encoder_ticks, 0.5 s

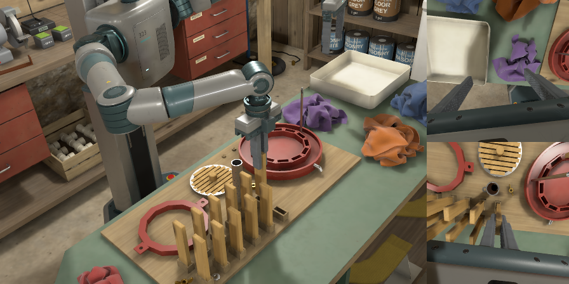R joints 94 42 -87 84 -88 96 -122, 686 -300 174, 0 0 -100, 27 96 0, 11. L joints 109 45 -97 84 102 -97 38, 666 340 257, 0 0 -100, 0 -100 0, 128. Torso joints 654. Base. Camera 1143 -1193 967, -46 68 -58, 86 51 -9
3122,2524,1058,3002,1052,3138,659,11,3283,2562,941,2998,3211,942,2483,128,654,0,0,2048

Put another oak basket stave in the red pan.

3167,2424,1051,3006,1092,3155,1103,0,3282,2563,941,2998,3210,943,2483,128,655,0,0,2048
